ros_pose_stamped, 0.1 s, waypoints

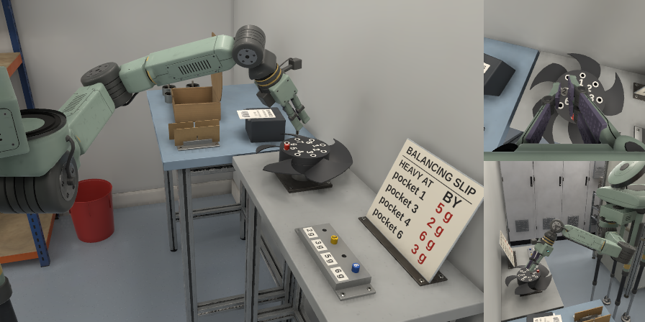R 839 66 161, 61 0 -79, -1 -100 0, 12. Camera 212 -692 535, 46 76 -45, 86 -52 1
pose: {position: {x: 0.8387, y: 0.0660, z: 0.1608}, orientation: {x: 0.947, y: -0.004, z: 0.322, w: 0.000}}
gripper: {position: 0.0119}

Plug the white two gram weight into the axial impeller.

pose: {position: {x: 0.8514, y: 0.0794, z: 0.1428}, orientation: {x: 0.947, y: -0.003, z: 0.321, w: 0.003}}
gripper: {position: 0.0002}
